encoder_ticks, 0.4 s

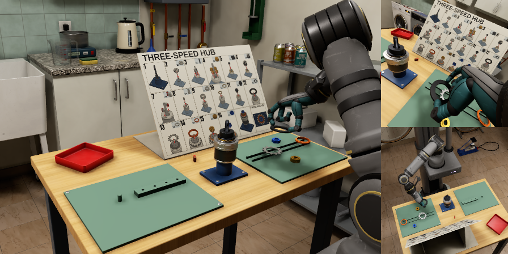R joints 6 37 -54 93 74 76 -73, 461 -224 95, -4 39 -92, 100 1 -4, 32, tips 14 10 92, 13 70 92, 5 38 55. Torso joints 531. Base. Camera -108 461 422, 76 -54 -36, -57 -82 3
2111,2464,1438,3108,2885,2911,1216,32,14,10,92,13,70,92,5,38,55,531,0,0,2048

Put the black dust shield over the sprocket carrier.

1916,2304,1417,3205,2808,2828,1365,17,14,24,89,15,55,88,5,38,53,531,0,0,2048
